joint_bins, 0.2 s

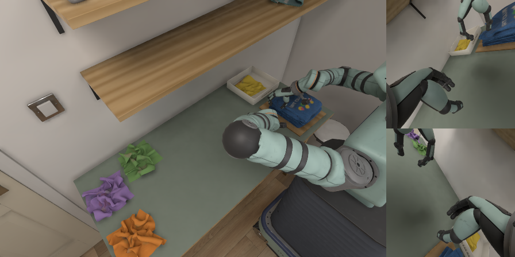R joints 62 39 -46 129 77 -116 95, 440 -40 947, 5 2 -100, 91 42 5, 38, tips 13 14 104, 18 64 105, 4 65 106. L joints 125 73 -126 139 51 -48 105, 427 149 947, 5 -2 -100, -90 43 -6, 34, tips 12 -17 104, 18 -63 105, 3 -63 105. Torso joints 216. Base. Camera 84 686 1720, 52 -35 -78, -63 -78 -7

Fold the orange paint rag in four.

128 128 128 128 128 128 128 121 128 128 128 128 128 128 128 128 128 128 128 128 128 128 128 128 107 128 128 128 128 128 128 128 128 128 128 125 173 128
